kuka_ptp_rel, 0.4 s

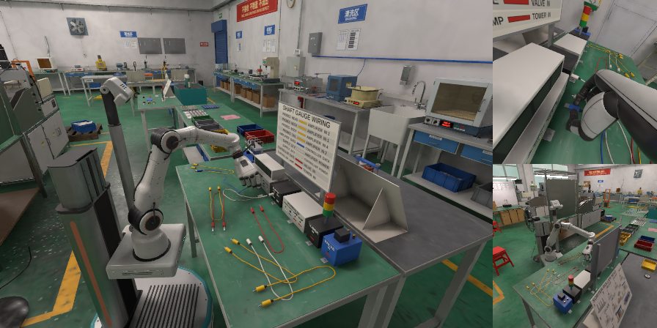R joints -46 19 93 -70 93 109, 576 296 852, 29 8 -95, 31 -95 1, 1, tips 26 51 154, 26 81 157, 9 65 89, -15 61 79, -31 59 72. Torso joints 295. Base. Camera 469 -904 1554, 4 91 -42, 100 -4 0

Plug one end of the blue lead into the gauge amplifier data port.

PTP_REL {A1 0.52, A2 2.08, A3 -2.34, A4 0.18, A5 0.27, A6 2.84}
GRIP(0.3)
SET_thumb({thumb_x -0.3, thumb_y 1.6, thumb_z -0.8})
SET_index({index_x 0.5, index_y -1.8, index_z -1.2})
